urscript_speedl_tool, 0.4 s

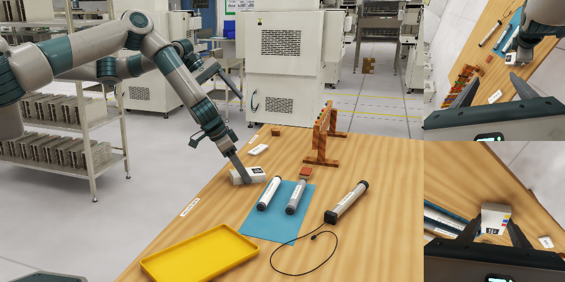R 97 548 1167, 49 87 8, -17 0 99, 70. L 54 344 1303, 64 70 -31, -76 51 -41, 89. Camera 569, -1 34 94, 100 2 0

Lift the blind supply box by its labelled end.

speedl(in_tool([-0.051, 0.005, -0.085, -0.05, 0.00, -0.16]), a=5) # right
rq_move(137) # right
speedl(in_tool([0.000, 0.000, 0.000, 0.00, 0.00, 0.00]), a=5) # left
rq_move(78) # left
